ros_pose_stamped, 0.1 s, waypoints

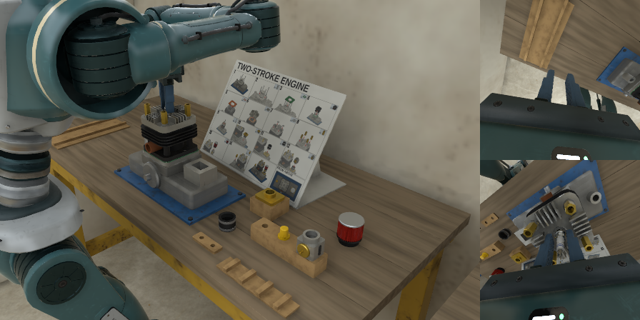R 349 69 223, -1 0 -100, 27 96 -1, 24. L 315 471 261, 1 -1 -100, 23 -97 1, 22. Base. Camera -237 -821 619, 61 65 -46, 73 -69 0
right_pose: {position: {x: 0.3486, y: 0.0689, z: 0.2230}, orientation: {x: -0.137, y: -0.991, z: 0.002, w: 0.002}}
right_gripper: {position: 0.0239}
left_pose: {position: {x: 0.3151, y: 0.4707, z: 0.2614}, orientation: {x: 0.994, y: 0.113, z: 0.002, w: 0.006}}
left_gripper: {position: 0.0216}
base: {forward: 0.0000, left: 0.0000, turn_left: 0.000}

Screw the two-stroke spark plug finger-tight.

right_pose: {position: {x: 0.3488, y: 0.0689, z: 0.2227}, orientation: {x: 0.226, y: -0.974, z: 0.003, w: 0.002}}
left_pose: {position: {x: 0.3152, y: 0.4707, z: 0.2615}, orientation: {x: 0.994, y: 0.113, z: 0.002, w: 0.006}}
